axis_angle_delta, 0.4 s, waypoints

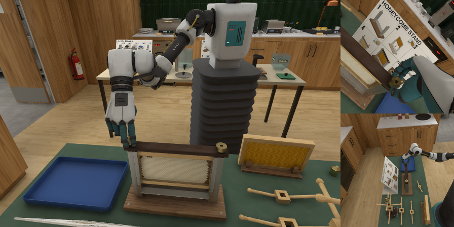R 549 -476 253, -1 -1 -100, 100 0 -1, 21, tips 14 30 124, 24 66 125, 6 66 125, -10 40 59, -21 39 54. Base. Camera 1013 -397 599, -86 7 -50, 9 100 -2

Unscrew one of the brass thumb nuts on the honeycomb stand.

position: 0.1 0.1 0.1; rotation: 0.02 0.01 1.00 39.8; gripper: 0.6; thumb: 0.3 1.9 -0.7; index: -0.2 -1.2 -0.3; middle: 0.0 -1.0 -0.4; ring: 0.0 0.1 -0.2; little: 0.0 0.1 -0.2
base: 0.0 0.0 0.0
